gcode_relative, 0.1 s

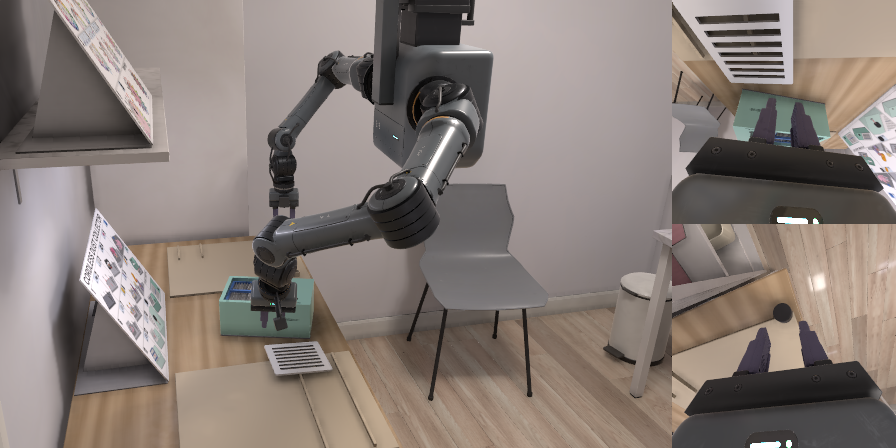R 252 -518 877, 0 0 -100, -99 16 0, 42. L 399 180 929, -3 -49 -87, 98 -18 6, 24. Base. Camera 582 1425 1653, -24 -90 -36, -97 24 2

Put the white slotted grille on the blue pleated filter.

T2 G91 G1 X0.6 Y4.9 Z-5.5 A-1.2 B0.3 C3.5 S23.7
